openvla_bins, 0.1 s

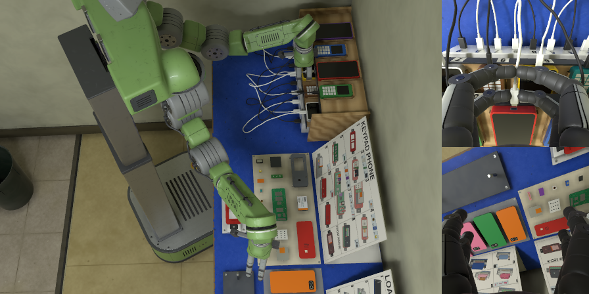R 122 322 1542, 6 46 88, 29 -86 43, 126, tips 18 -74 147, 18 74 147, -18 74 147, -18 -74 147. L 305 -276 1890, 11 46 88, -1 -89 46, 0, tips 18 7 130, 18 -6 130, -18 -12 130, -18 11 130. Base. Camera 2527, -6 -46 -88

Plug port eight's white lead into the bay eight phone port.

128 128 128 128 128 128 255 128 128 128 128 128 128 128 128 128 128 128 128 130 128 128 128 128 128 0 128 128 128 128 128 128 128 128 128 128 128 128 128 128 128
